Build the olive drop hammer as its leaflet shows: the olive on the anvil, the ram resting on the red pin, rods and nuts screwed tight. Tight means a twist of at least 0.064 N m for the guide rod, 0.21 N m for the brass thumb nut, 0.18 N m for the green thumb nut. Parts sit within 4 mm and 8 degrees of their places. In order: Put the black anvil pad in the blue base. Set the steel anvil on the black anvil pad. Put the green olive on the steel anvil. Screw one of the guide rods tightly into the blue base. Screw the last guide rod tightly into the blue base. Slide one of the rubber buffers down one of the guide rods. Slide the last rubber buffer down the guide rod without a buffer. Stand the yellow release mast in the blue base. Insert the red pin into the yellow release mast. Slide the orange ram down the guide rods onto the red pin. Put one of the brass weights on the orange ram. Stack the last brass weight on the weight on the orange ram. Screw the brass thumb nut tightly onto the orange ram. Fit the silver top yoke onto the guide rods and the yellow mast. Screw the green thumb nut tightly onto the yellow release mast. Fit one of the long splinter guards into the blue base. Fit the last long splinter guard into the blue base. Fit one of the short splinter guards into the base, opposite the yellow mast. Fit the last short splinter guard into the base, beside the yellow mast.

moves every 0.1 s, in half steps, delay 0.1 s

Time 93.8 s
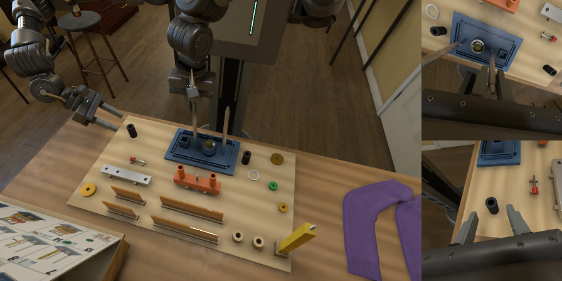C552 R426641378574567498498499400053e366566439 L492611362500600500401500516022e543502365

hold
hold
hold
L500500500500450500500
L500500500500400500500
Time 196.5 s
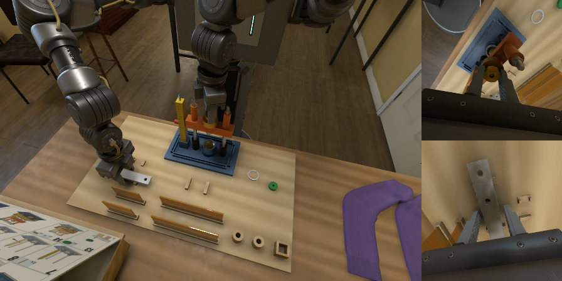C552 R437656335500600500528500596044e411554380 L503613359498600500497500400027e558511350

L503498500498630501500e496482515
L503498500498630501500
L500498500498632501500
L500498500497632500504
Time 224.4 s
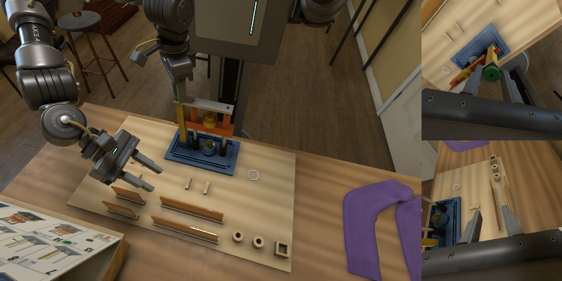C552 R471616311574564479473500404038e403547386 L482598365500600500457500590036e542514356

L500500500500500500500
hold
hold
L500498500500500500487
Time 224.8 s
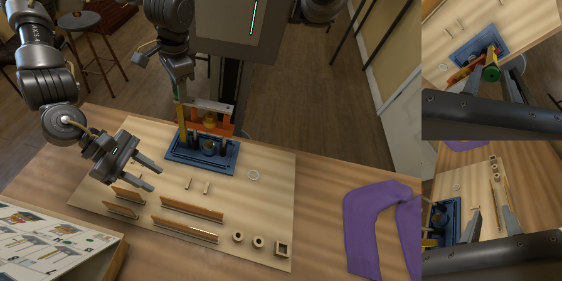C552 R471616311574564479473500404038e403547386 L482598365500600500454500589036e542515355

hold
hold
hold
hold
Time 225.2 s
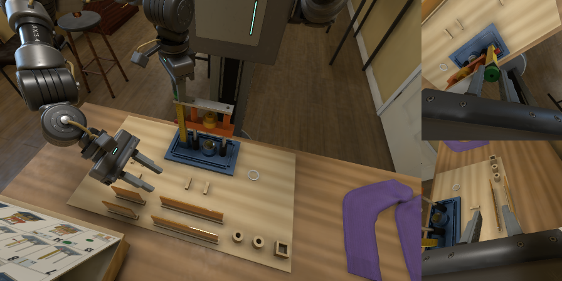C552 R471616311574564479473500404038e403547386 L482598365500600500454500589027e542514355

hold
L501500502500500500495
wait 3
L500500500500550500500
L500500500500600500500e500478514
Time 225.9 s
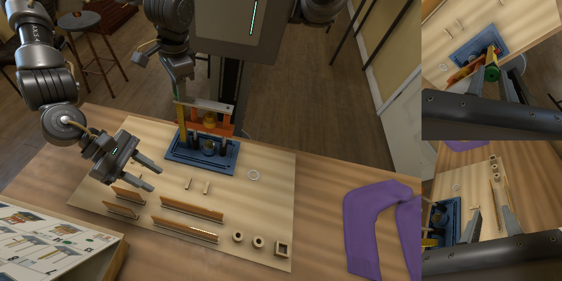C552 R471616311574564479473500404038e403547386 L482598365500600500464500593027e542514356

L500500500500626500500
L501500502500630500500
L501500502500630500500e500474522
L500500500500630500500
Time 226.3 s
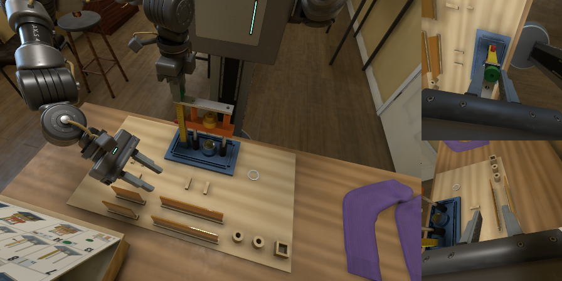C552 R471616311574564479473500404038e403547386 L482598365500600500549500587027e542509359

L500500500500628500500
L500500500500632500500
L500500500498630501500e497474527
L500500500498628501500
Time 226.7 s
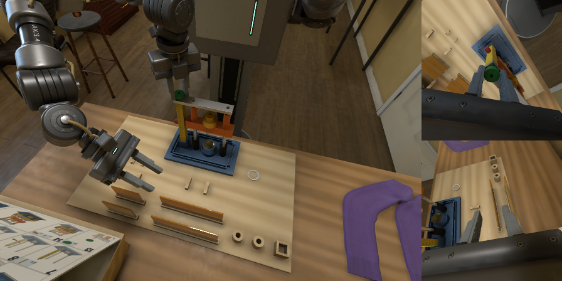C552 R471616311574564479473500404038e403547386 L482598365500600501596500528027e542506362

L500500500498628501500
L500500500498630501500
L500500500500630500500e493476529
L500500500500630500500
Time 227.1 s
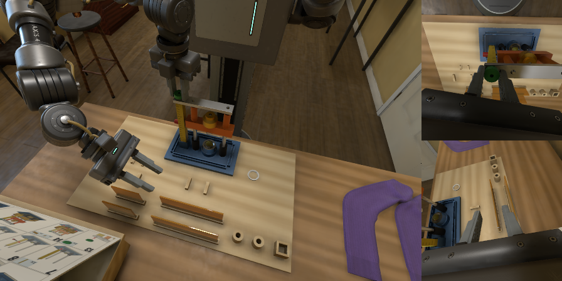C552 R471616311574564479473500404038e403547386 L482598365500600500583500444027e541501367

L500500500498632501500
L500500500498630501500
L500500500500628500500e496490515
L500500500500628500500e498496504
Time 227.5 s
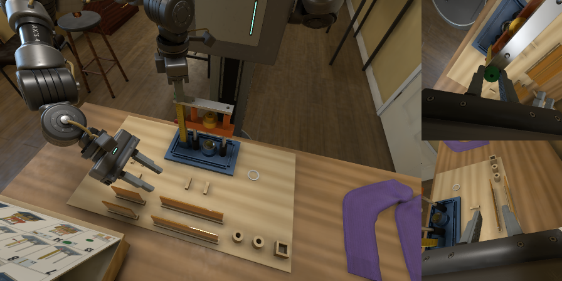C552 R471616311574564479473500404038e403547386 L482598365500600500497500400027e540497373

L500500500500630500500e500500500
L500500500500630500500e500502497
L500500500500630500500e502502499
L500500500500630500500e500500500
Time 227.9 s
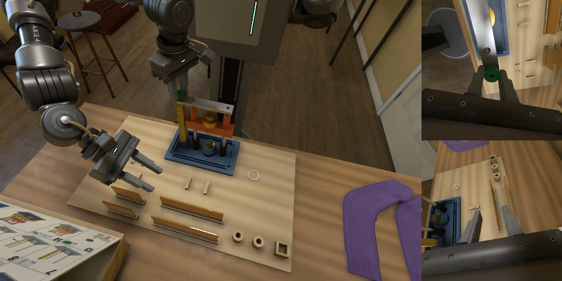C552 R471616311574564479473500404038e403547386 L482598365500600500420500440027e540497373

L500500500500630500500e502500499
L500500500500622500500
L500500500500582500500
hold
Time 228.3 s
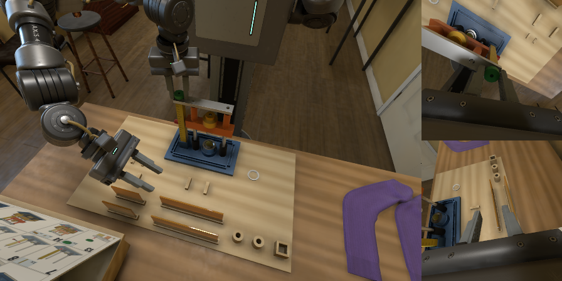C552 R471616311574564479473500404038e403547386 L482598365500600500401500513027e539496374

hold
hold
L501500502500500500510
L501500502500500500509
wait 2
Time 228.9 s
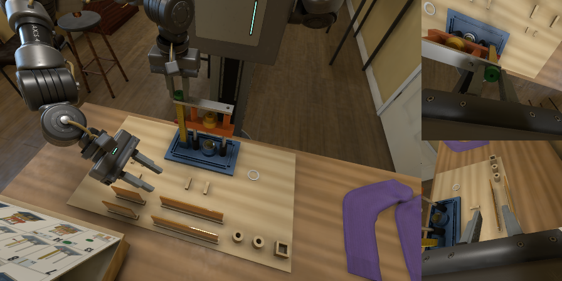C552 R471616311574564479473500404038e403547386 L482598365500600500401500516027e539496375

hold
hold
L500500500
hold
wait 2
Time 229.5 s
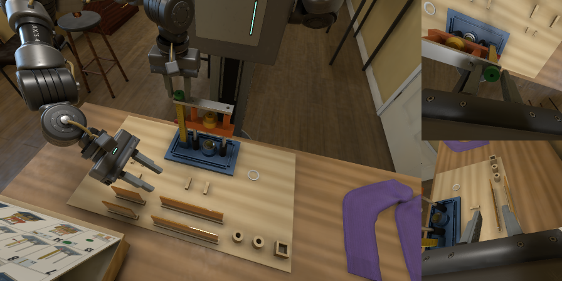C552 R471616311574564479473500404038e403547386 L482599365500600500401500515036e539496375

L500500500500450500500
L500500500500402500500
L502500499500372500500
L502500499500372500500
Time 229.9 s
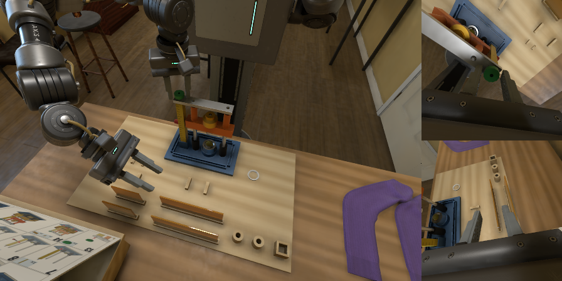C552 R471616311574564479473500404038e403547386 L482598365500600500403500474036e540497372

L501500502500370500500
L500500503500370500500
L500500500500370500500
L500500500500370500500
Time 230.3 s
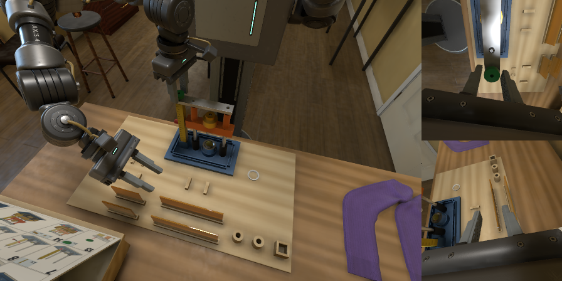C552 R471616311574564479473500404038e403547386 L482599365500600500470500405036e542503365

L500500500500372500500
L500500500500370500500
L501500502500370500500e500520483
L500500500500372500500
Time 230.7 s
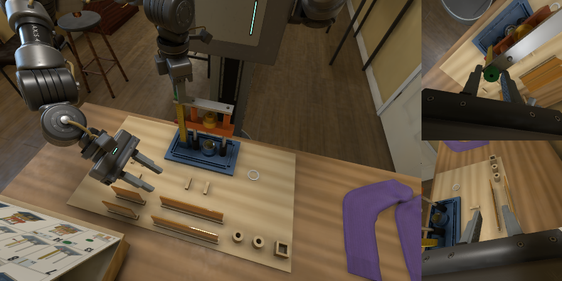C552 R471616311574564479473500404038e403547386 L482598365499600500546500411036e542507361

L500500500500372500500
L500500500500370500500
L500500500500370500500
L501500502502372499500e498506497
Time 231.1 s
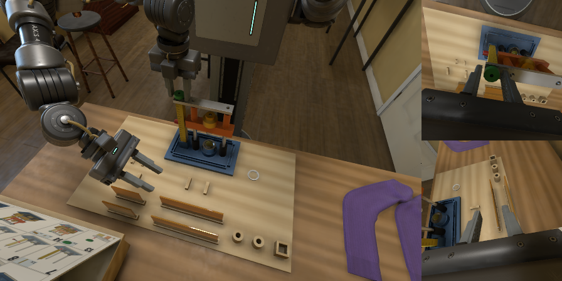C552 R471616311574564479473500404038e403547386 L482598365499600500600501491036e542513356

L501500502502372499500
L501500502500370500500e499492506
L500500500500372500500
L500498500500370500500e499494506
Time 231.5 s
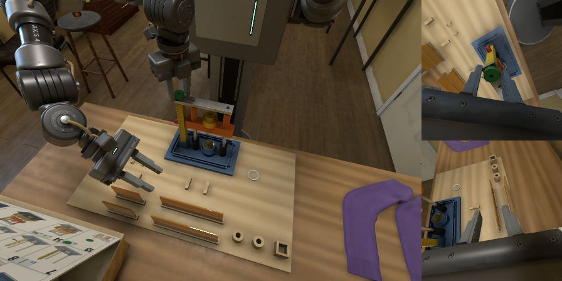C552 R471616311574564479473500404038e403547386 L482599365500600500578500563036e542514356

L500500500500370500500e498500501
L500500500500370500500e501494504
L501500502500370500500e500500500
L501500502500378500500
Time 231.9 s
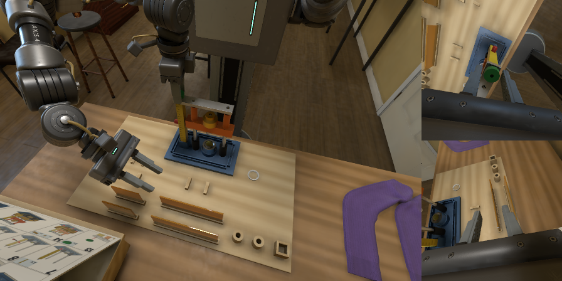C552 R471616311574564479473500404038e403547386 L482599365500600500488500599036e542513357

L500500500500422500500
L499500498501466502500
hold
hold
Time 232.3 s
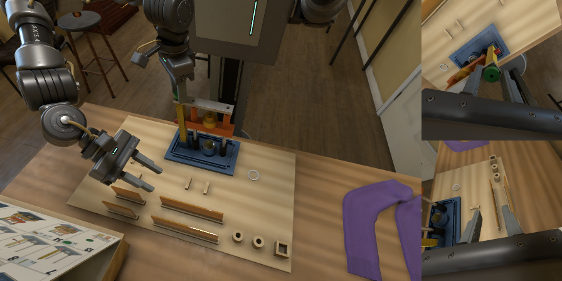C552 R471616311574564479473500404038e403547386 L482599365499600500454500589036e542515355

hold
L501500502500500500487
hold
hold
hold
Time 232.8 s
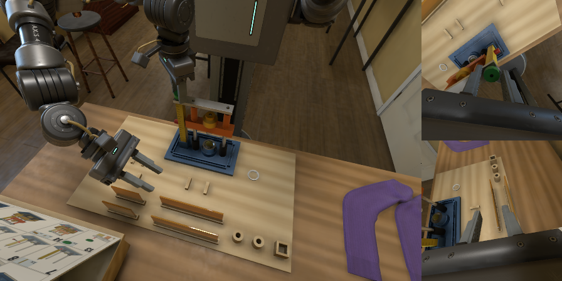C552 R471616311574564479473500404038e403547386 L482599365499600500454500589027e542515355

hold
hold
L500500500500502500495
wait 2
L500500500500548500500e500484510
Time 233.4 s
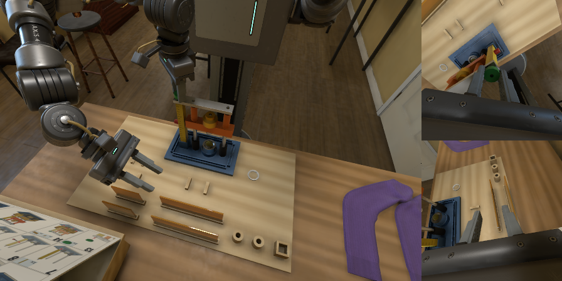C552 R471616311574564479473500404038e403547386 L482599365499600500455500589027e542515355

L501500502499598498500
L501500502499626498500
L501500502500628500500
L500500500500630500500e500474522
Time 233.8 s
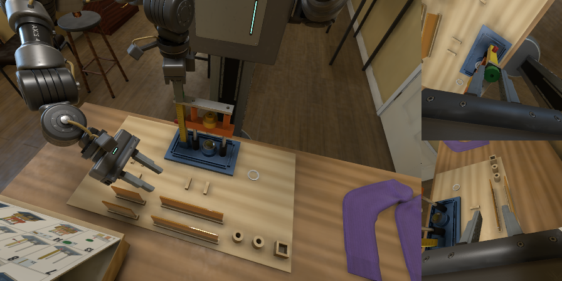C552 R471616311574564479473500404038e403547386 L482599365500600500517500599027e542510358

L500500500500630500500
L500500500500628500500
L501500502500630500500
L501500502500630500500e497472527
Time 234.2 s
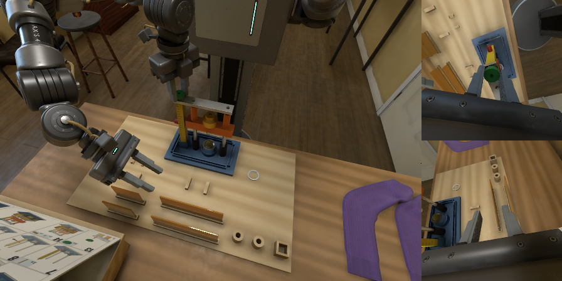C552 R471616311574564479473500404038e403547386 L482599365500600500587500549027e542506362

L500500500500630500500
L500500500498630501500
L500500500498632501500
L500500500498630501500e495476531
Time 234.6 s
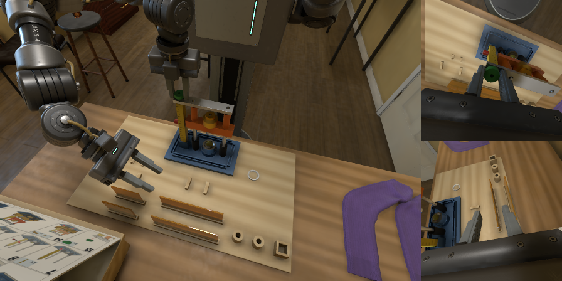C552 R471616311574564479473500404038e403547386 L482599365500600500593500463027e541501367

L500500500500630500500
L500500500500630500500
L501500502500630500500
L501500502500630500500e498490514
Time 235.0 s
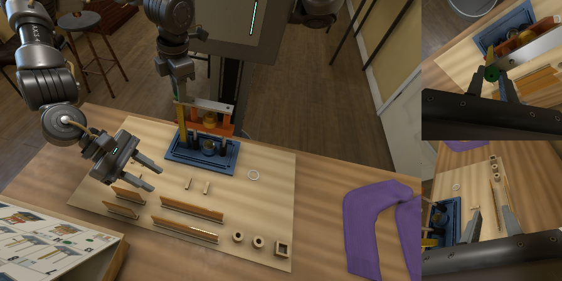C552 R471616311574564479473500404038e403547386 L482599365500600500540500408027e540498372

L500500500500628500500e500498500
L502500499500628500500e502500499
L502498499500628500500e502500499
L500500500500630500500e500500500
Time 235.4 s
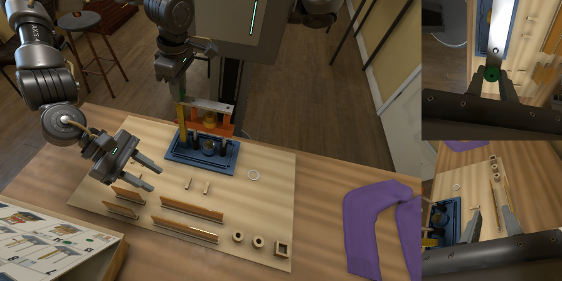C552 R471616311574564479473500404038e403547386 L482599365500600500444500417027e540497374

L500500500500630500500e500500500
L500500500500630500500e500502497
L500500500500622500500
L500500500500580500500
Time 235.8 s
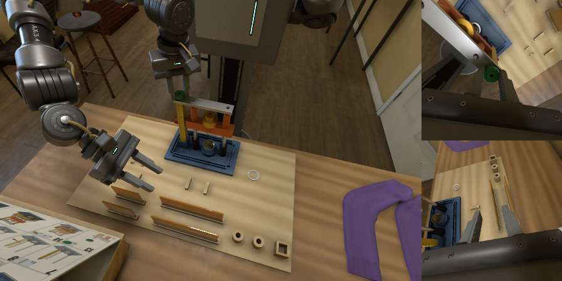C552 R471616311574564479473500404038e403547386 L482599365500600500400500491027e540497374

L501498502500534500500
hold
hold
hold
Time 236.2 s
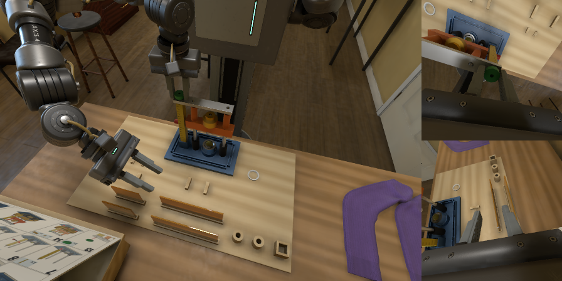C552 R471616311574564479473500404038e403547386 L482599365500600500401500516027e540496375

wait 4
L501496502500500500510
L501496502500500500508
hold
L500498500
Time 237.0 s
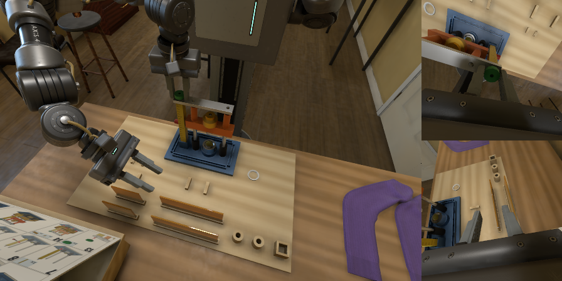C552 R471616311574564479473500404038e403547386 L482599365500600500401500516034e540496375

hold
hold
hold
hold
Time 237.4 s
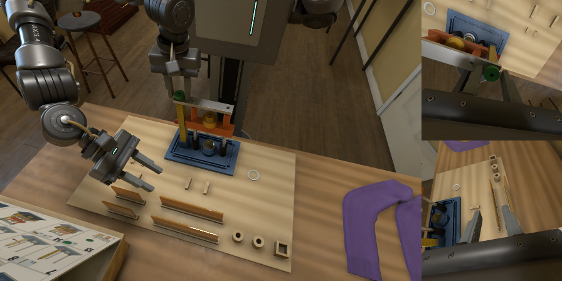C552 R471616311574564479473500404038e403547386 L482598365500600500401500516035e540496375

L501500502
hold
hold
hold
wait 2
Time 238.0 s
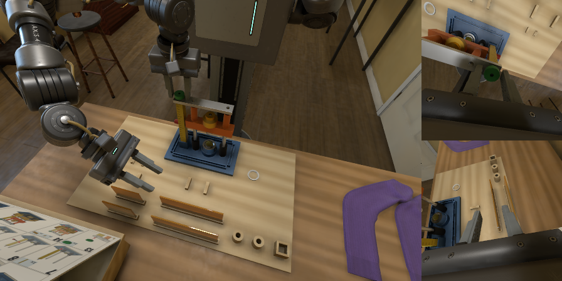C552 R471616311574564479473500404038e403547386 L482599365500600500401500516035e540496375

L500500500
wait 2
L500500500500450500500
L500500500500402500500
L502500499500372500500
L502500499500372500500
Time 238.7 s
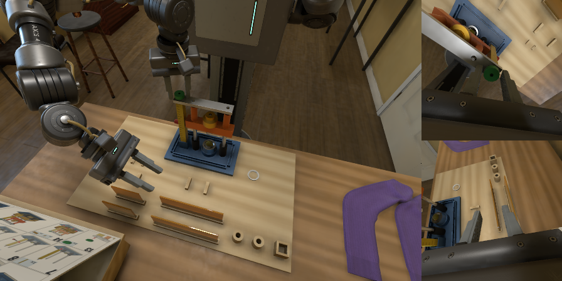C552 R471616311574564479473500404038e403547386 L482599365500600500407500464035e541498371

L501500502500370500500
L501500502500370500500
L500500500500370500500
L500500500500370500500
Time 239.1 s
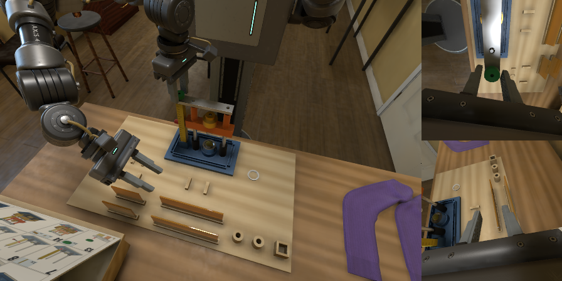C552 R471616311574564479473500404038e403547386 L482599365500600500470500405035e542503365

L500500500500370500500
L500500500500372500500e501520480
L500500500500370500500
L501500502500370500500
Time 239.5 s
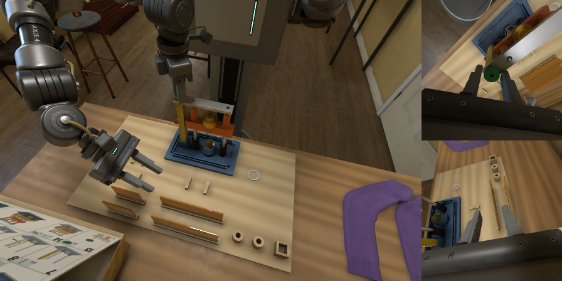C552 R471616311574564479473500404038e403547386 L482598365500600500545500411035e542507361

L501502502500370500500
L500500500500370500500
L500500500500370500500e498522487
L500500500500372500500e499504498
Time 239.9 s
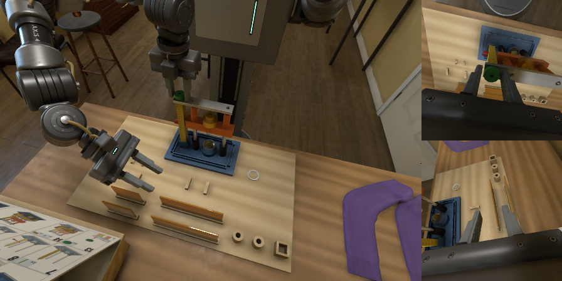C552 R471616311574564479473500404038e403547386 L482599365500600500599500490035e542513356

L501500502500370500500
L501498502500370500500e498498501
L500500500500370500500e498500501
L499500498500370500500e499494506
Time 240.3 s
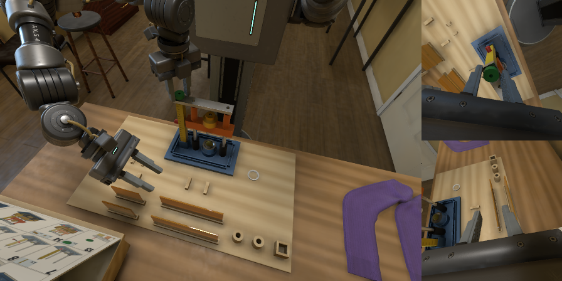C552 R471616311574564479473500404038e403547386 L482599365500600500570500571035e542513356

L500500500500370500500e498500501
L501500502500370500500e500502500
L501500502500372500500e500500500
L500500500501380502500
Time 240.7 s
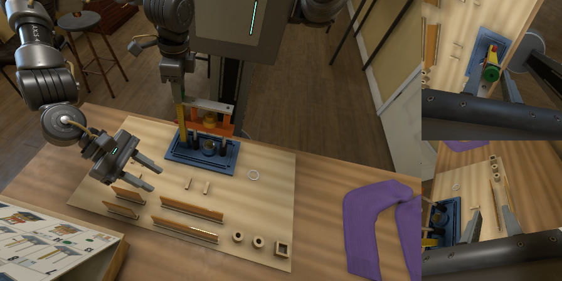C552 R471616311574564479473500404038e403547386 L482599365500600499489501599035e542513356

L500498500501418502500
hold
hold
hold
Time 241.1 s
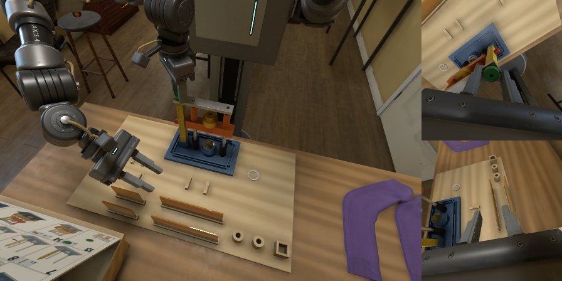C552 R471616311574564479473500404038e403547386 L482599365499600500455500589035e542515355

L500500500500500500485
L500500500
hold
hold
hold
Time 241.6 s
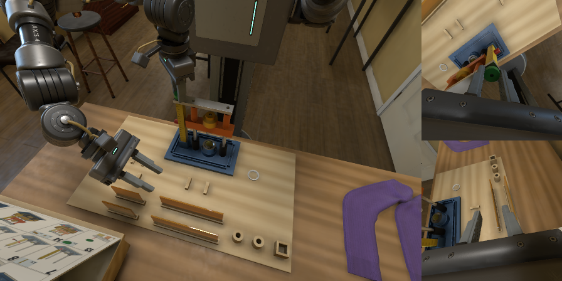C552 R471616311574564479473500404038e403547386 L482599365499600500454500589027e542515355

L501500502500500500492
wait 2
L500500500500550500500e498484511
L500502500499600498500
L500502500499628498500
